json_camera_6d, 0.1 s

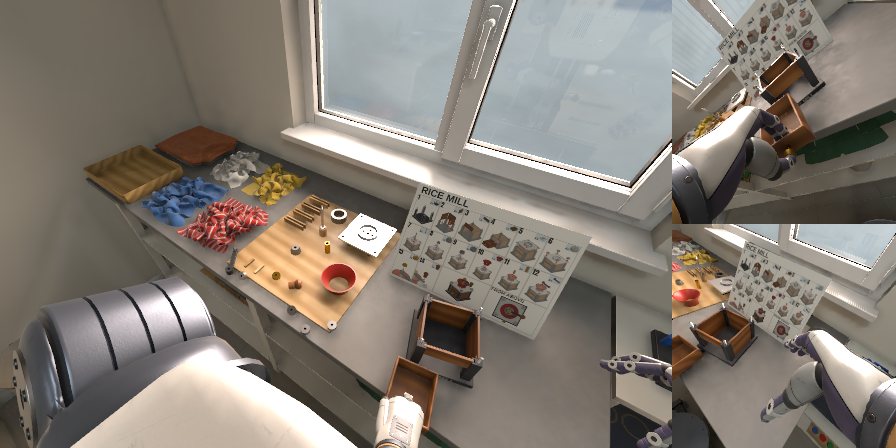R 473 289 468, -42 59 69, 21 -68 71, 96, tips 15 -12 123, 21 106 124, 4 106 125, -13 107 122, -28 104 102. L 135 404 575, 8 59 81, -41 76 -51, 22, tips 15 -29 124, 23 -66 125, 6 -66 125, -10 -43 56, -22 -42 51. Base. Camera 754, 0 -72 -69
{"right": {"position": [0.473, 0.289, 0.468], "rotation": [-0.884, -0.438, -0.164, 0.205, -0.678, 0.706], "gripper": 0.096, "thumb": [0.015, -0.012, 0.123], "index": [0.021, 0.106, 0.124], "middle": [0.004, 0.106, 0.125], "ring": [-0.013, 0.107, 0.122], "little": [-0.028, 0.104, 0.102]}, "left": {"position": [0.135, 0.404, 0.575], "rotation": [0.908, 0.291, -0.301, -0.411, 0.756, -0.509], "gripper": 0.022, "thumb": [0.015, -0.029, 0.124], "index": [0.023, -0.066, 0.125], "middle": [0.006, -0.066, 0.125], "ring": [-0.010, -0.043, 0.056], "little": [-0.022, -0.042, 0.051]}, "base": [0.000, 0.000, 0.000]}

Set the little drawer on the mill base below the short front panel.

{"right": {"position": [0.474, 0.289, 0.468], "rotation": [-0.883, -0.439, -0.165, 0.205, -0.678, 0.706], "gripper": 0.096, "thumb": [0.015, -0.012, 0.123], "index": [0.021, 0.106, 0.124], "middle": [0.004, 0.106, 0.125], "ring": [-0.013, 0.107, 0.122], "little": [-0.028, 0.104, 0.102]}, "left": {"position": [0.185, 0.417, 0.569], "rotation": [0.934, 0.244, -0.261, -0.350, 0.773, -0.529], "gripper": 0.007, "thumb": [0.016, -0.047, 0.118], "index": [0.022, -0.057, 0.123], "middle": [0.005, -0.057, 0.122], "ring": [-0.010, -0.043, 0.056], "little": [-0.021, -0.041, 0.051]}, "base": [0.000, 0.000, 0.000]}
